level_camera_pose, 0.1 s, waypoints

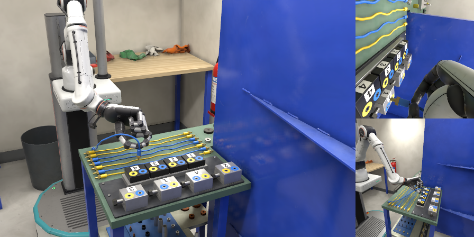R -125 633 1147, 39 48 -78, 90 -3 43, 0, tips 26 56 154, 26 74 158, 10 64 89, -14 61 79, -31 60 72. Base. Camera 787, 1 41 91, 100 -2 0
R469658537539548422590497543000t500500500i500500500m500500500r500500500l500500500 B500500500

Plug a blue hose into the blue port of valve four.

R471665534538547420590500543000t502525486i506475481r500500499l501499500
